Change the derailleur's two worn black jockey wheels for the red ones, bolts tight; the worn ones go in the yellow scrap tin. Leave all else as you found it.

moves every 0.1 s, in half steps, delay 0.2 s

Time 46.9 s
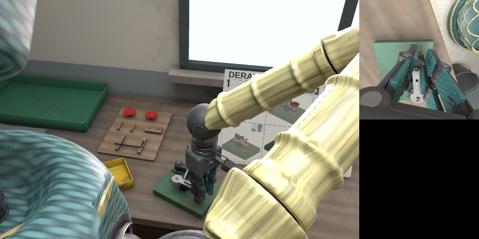C539 R512705423500600500421500439015e592567383

R489500500500598500500e490500510
R489500503500596500500e491500511
R489500505500596500500e493502510
R490498507500596500500e491500508
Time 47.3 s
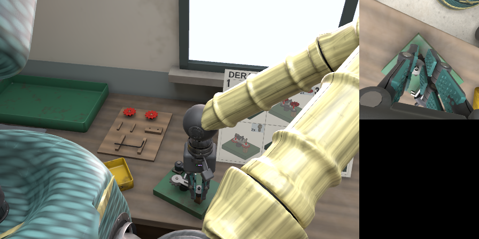C539 R510704423500600500400500509015e590567385

R491498505500590500500e493500507
R493498507500580500485e493500507
R497500506500550500500e496500504
hold
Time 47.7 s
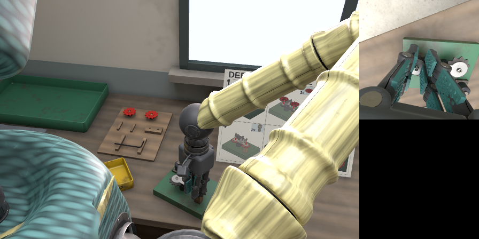C539 R508704424500600500432500574015e589567387

R499500501500502500500
R500500500500496500500
R500500497500468500500
R503500494500436500500e506502494
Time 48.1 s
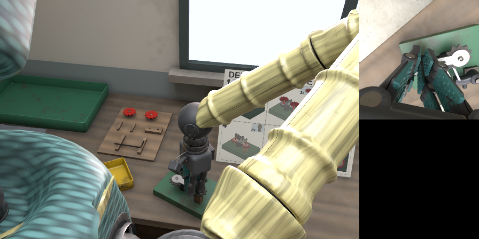C539 R507704425500600500458500591007e588566387

R506500494500416500500
R509500495500406500500e510504490
R510500496500404500500e513504490
R510500499500404500500e509502492
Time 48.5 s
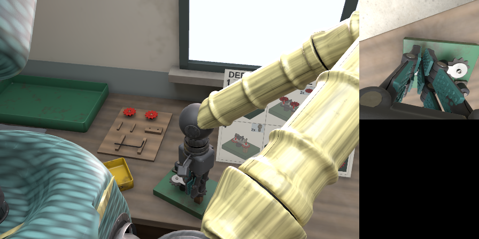C539 R508704424500600500425500566007e589566386

R510500499500402500500e506500492
R510500502500402500500e506502492
R510500505500402500500e506502494
R508500506500402500500e504502496
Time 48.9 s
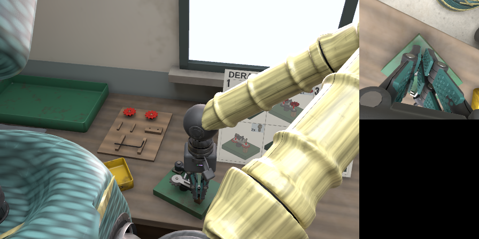C539 R510704423500600500400500498007e591567384

R507500507500402500500e503502497
R505500509503402500500e503502497
R504502510503404500500e503502500
R503502511500404500500e501504501
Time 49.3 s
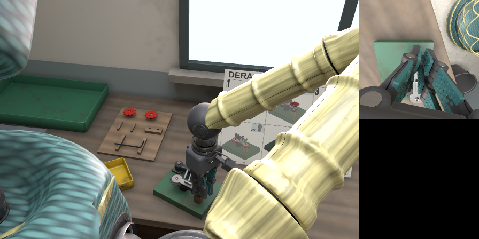C539 R513704424500600499428499430007e593567383

R500502511500402500500e500504503
R498502513501402501500e498504504
R495502513501402501500e496504507
R494502511501400501500e496506507
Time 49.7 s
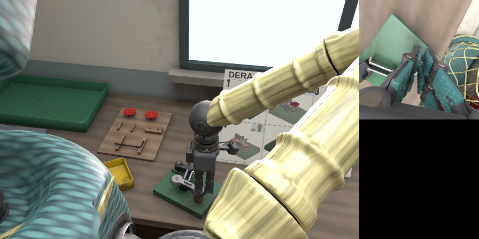C539 R514704426500600500494500400007e593568382

R491502511501398501500e498508507
R488502508501398501500e497508508
R487502507501400501500e497506508
R487502504500408500500e497506508
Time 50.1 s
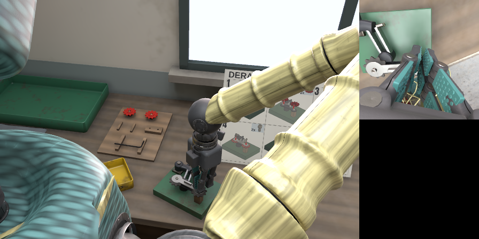C539 R513704429500600500565500424007e592569384

R489502503500418500500e498506507
R493502501501450501500
R497502500501482501500
hold
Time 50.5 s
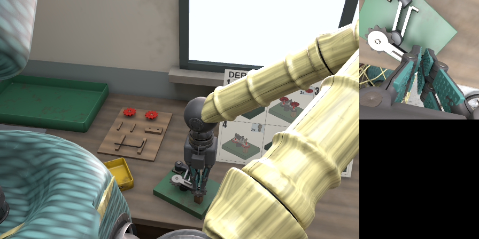C539 R511704430501600500597499477007e591569386

hold
R497502500500502500510
R499502501500502500508
R497502500500500500500
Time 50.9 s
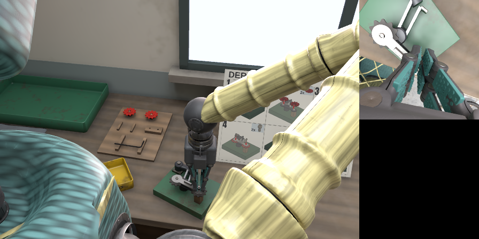C539 R511704430500600500600500492006e591570386

R499502499
R501500499500504500500
R504498499500532500500
R506498497500564500500e502498496
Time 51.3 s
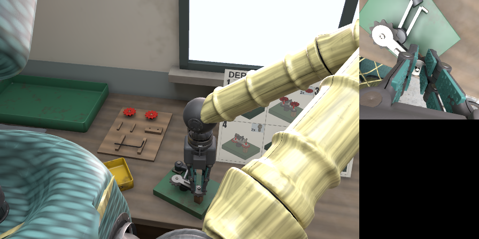C539 R510705430500600500600500492015e591570386

R507500496500584500500
R510502493500596500500e506498492
R509500492500600500500e507500490
R506498492500600500500e504498493
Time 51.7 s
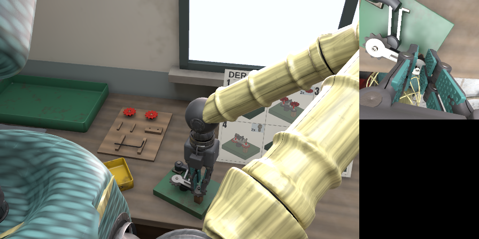C539 R512704429500600500588500452015e592569385

R505498490499600499500e503496494
R502500487499600499500e502496496
R500500489500598500500e500496494
R497498489500596500500e500494497
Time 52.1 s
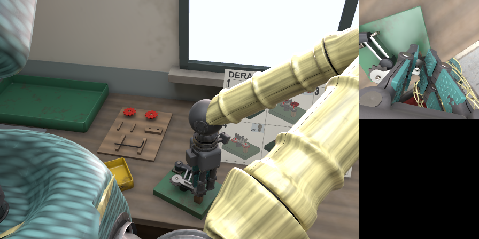C539 R514704427500600500529500404015e593568383

R496500487500596500500e497496500
R493500490499596499500e497498503
R492500491499596499500e496498504
R490500493501598499500e494496506
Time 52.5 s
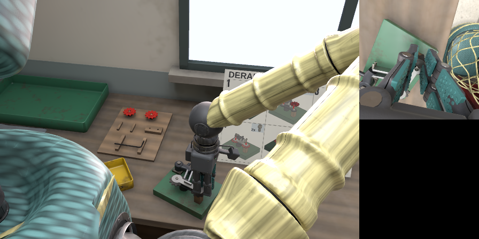C539 R513704425500600500457500410015e593567382

R489500494501598499500e494498506
R489498497500596500500e493498507
R490500498500596500500e494498508
R489500500500598500500e493500510
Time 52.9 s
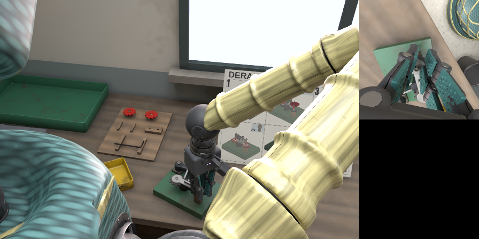C539 R512705423500600501411500455015e592567383

R487500501500598500500e491500508
R489500505500596500500e491500508
R490500507500596500500e493500510
R493498507500590500500e494498508
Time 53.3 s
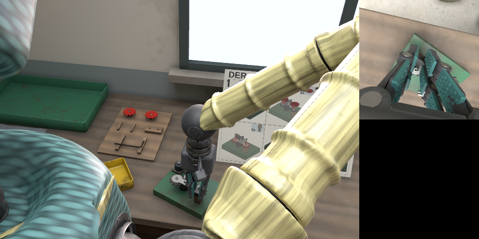C539 R509705423500600500404500528015e590567385

R493498507500580500485e494498506
R496500504500550500500
hold
hold
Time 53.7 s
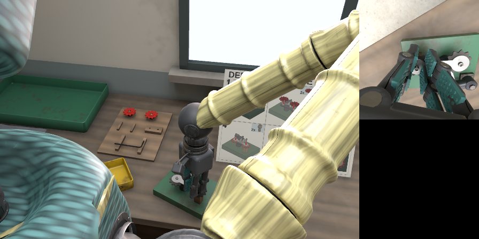C539 R507704425500600500451500587010e588566387

R500500500500496500500
R500500497500470500500
R503500494500436500500e509502495
R506500494500416500500
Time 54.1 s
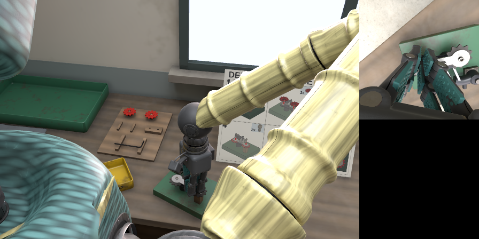C539 R507705425500600500456500590007e588566387

R507500493500406500500e510502490
R509500495500404500500e510502490
R510500499499404501500e510500490
R510500499500402500500e507500490
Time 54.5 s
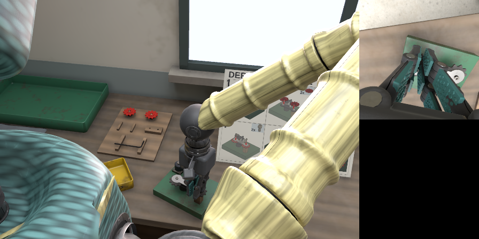C539 R509705423500600500414500551007e590567386

R510500502500402500500e506502492
R510500505500404500500e506502494
R508500506500404500500e504500496
R507500507501402499500e503502497
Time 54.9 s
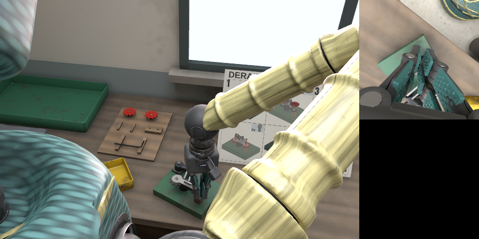C539 R511704423500600500401500488007e592567383

R505500509501402499500e501500499
R504500510501402501500e501502499
R503500511501402501500e503504500
R500500511500404500500e503508503
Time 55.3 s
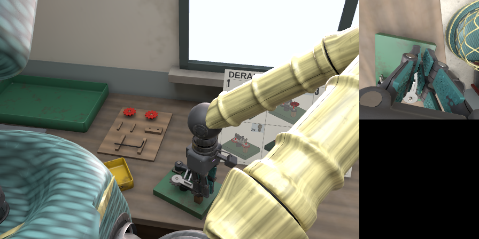C539 R513704424500600500442500418007e593567383

R498500513500404500500e498504504
R495500513501402501500e498502504
R494500511501400501500e497504506
R493500510501400501500e497506506
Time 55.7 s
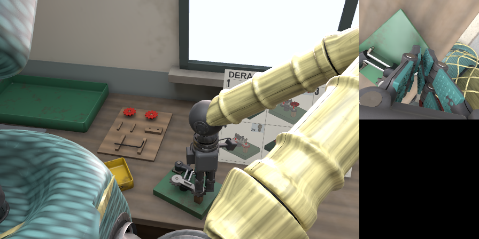C539 R514704427500600499513499401007e593568383

R491500508501400501500e497506506
R490500507500400500500e495506510
R489500505500408500500e495506510
R489500503500420500500e496504507
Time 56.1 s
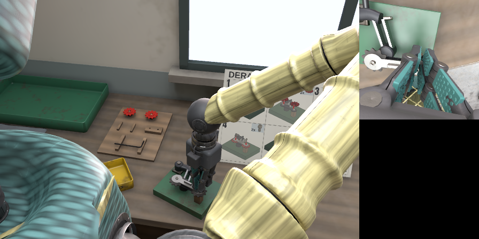C539 R512704429500600500579500438007e592569384

R493500501500450500500
hold
hold
R500500500500500500510
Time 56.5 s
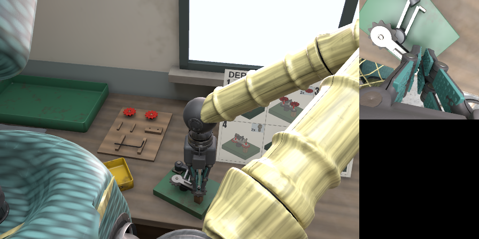C539 R511704430501600500600499491007e591570386

R500500500500500500507
hold
hold
hold
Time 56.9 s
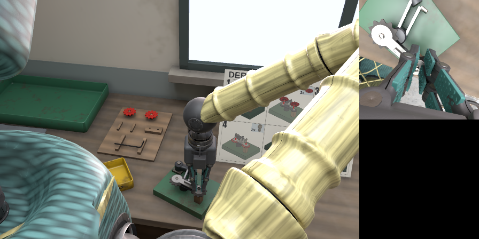C539 R511704430500600500600500492011e591570386

R499490499
R497478500500502500500
R499478501500518500500
R499486501500540500500e500492494
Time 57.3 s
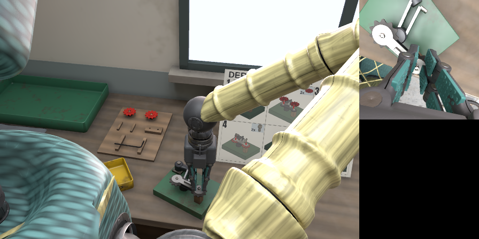C539 R511703430500600500600500491014e591569385

R494488503500564500500e499494499
R491488505500584500500e490486504
R488490508500594500500e481482509
R486494508500598500500e480484511
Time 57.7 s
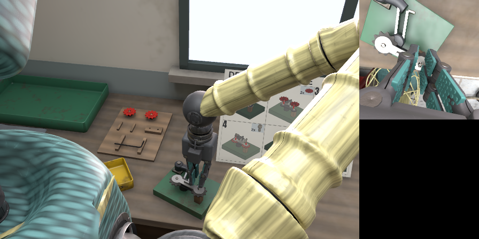C539 R510700430500600500589500455014e591567384

R487496507500598500500e480486511
R490498507500598500500e478484512
R490498507500598500500e476482512
R488498508499598499500e474482513
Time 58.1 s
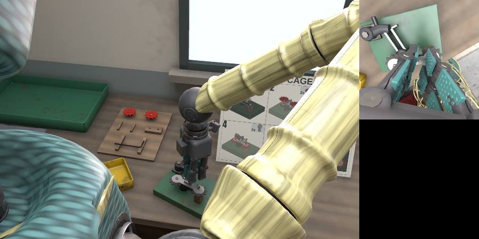C539 R507698432500600500544500410014e587563386

R488498508499598499500e474484513
R490500507501600499500e476482512
R490500507501600499500e473480512
R490500507500602500500e469478513
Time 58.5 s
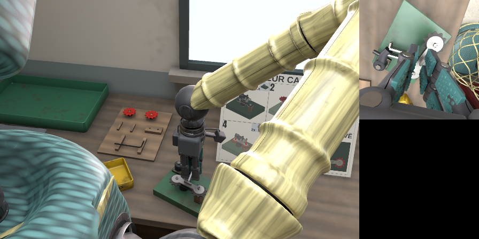C539 R505698434500600500461500408014e581559389

R487500507500602500500e466476513
R488500508500602500500e463476513
R490500507500604500500e459474514
R490502507500604500500e456474514
